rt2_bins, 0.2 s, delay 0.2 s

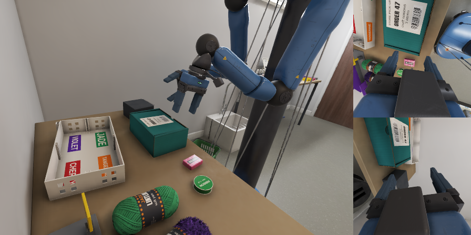R 439 -120 169, 88 29 -37, 32 21 93, 94. L 461 91 159, 24 -2 -97, -95 -20 -23, 71. Camera 743 599 386, -41 -82 -41, -91 40 10

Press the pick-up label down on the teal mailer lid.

0 128 128 128 128 128 128 0 126 132 130 127 127 128 1
